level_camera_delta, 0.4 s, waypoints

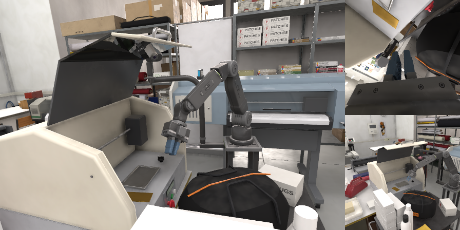R -27 328 724, -31 76 -57, 77 55 32, 10. Camera 461, -2 25 97, 100 6 0

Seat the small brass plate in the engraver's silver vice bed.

R472522483507497505498
